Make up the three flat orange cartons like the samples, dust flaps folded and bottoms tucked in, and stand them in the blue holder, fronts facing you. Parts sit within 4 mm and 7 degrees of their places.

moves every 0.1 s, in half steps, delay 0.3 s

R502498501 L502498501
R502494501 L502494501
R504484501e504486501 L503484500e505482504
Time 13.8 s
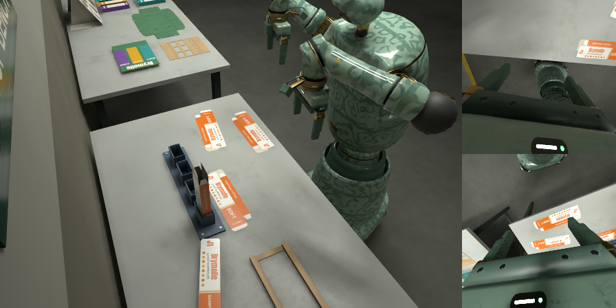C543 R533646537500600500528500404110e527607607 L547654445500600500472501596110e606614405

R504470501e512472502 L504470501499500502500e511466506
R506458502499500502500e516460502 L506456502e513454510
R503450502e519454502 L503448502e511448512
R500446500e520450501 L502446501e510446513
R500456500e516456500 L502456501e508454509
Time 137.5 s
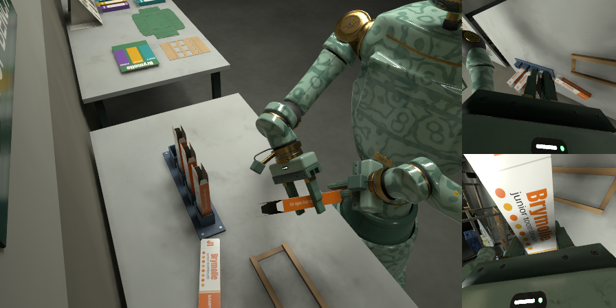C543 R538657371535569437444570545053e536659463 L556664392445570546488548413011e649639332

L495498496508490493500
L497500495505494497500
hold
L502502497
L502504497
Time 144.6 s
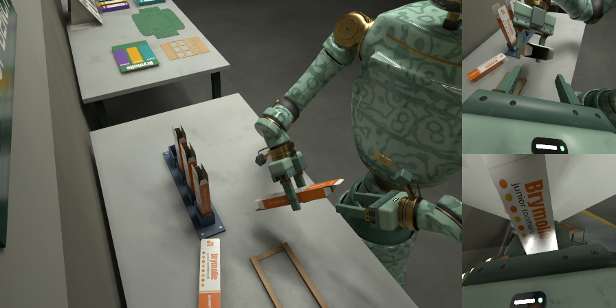C543 R540675392533569436563534570053e540673489 L564659381434548557573525563070e670632329

R505500504 L491484511
R502500501501500498500
hold
L502498501
hold
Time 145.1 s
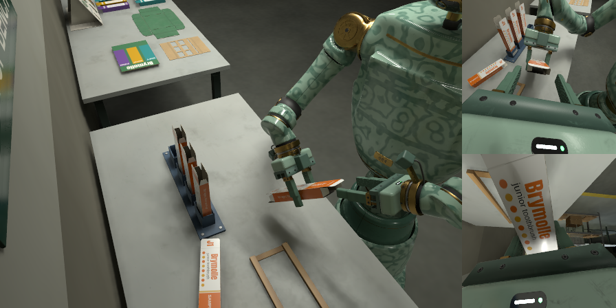C543 R543677395533569436576521562053e542674491 L562650383437549560576521562070e665629327

L500500500500502500509
L495508503
L487516510501500498500
L478528518504500498500
L474534523
L477532520
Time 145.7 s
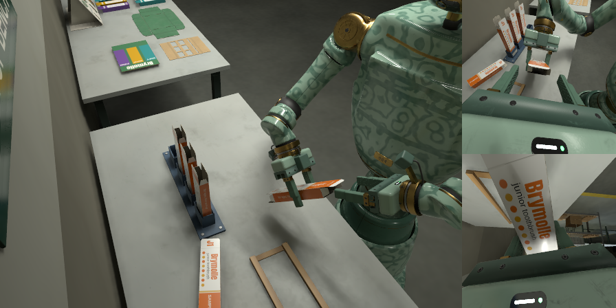C543 R543677395534569436576520562053e542673491 L562650384438549561576521561079e664629328

L484520513500500500460
L492510507500500500460
L499502502500500500460e497494498
L502500501500500500476
L502498501
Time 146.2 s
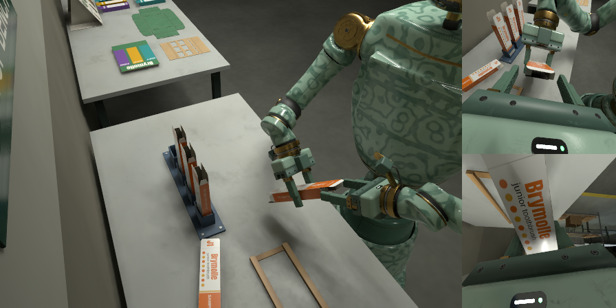C543 R543677395534569436576520562053e542673491 L556658388438548562577519561070e658634329

hold
hold
L498504503
L492508507
L492508507
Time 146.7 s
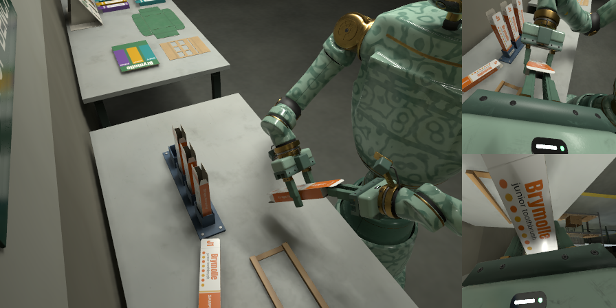C543 R543677395534569436576520562053e542674491 L556658388438548562577519561016e657634329

L496504505
hold
L503498500
L512488492
L521474483
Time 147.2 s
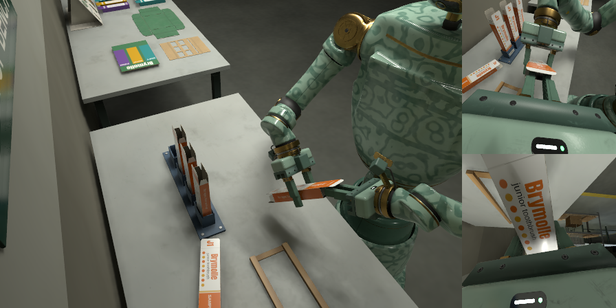C543 R543677395534569436576520562053e542674491 L554660389438548562577519561016e656635329

R500498500499500502500 L533460475498506503500
R498498499498498503500 L538454474494512508495
R495496493495490509500 L534466486486524514500
R487492487492480517500 L526480500475534521500
R482488478485470526500 L517496514466540530500
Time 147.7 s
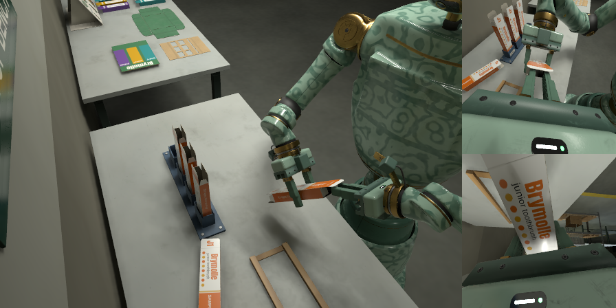C543 R543677395533569436576521562053e542674491 L558655386439548563577520560016e660632328

R477484471481462534500 L513504523460540537500
R479480465477456538500 L512510530455538541500
R481476462476454540500e492484455 L510510529454534542500
R486472463475454541500e496484453 L507510526453532540500
R491468463476454543500e495480455 L506512525452534538500
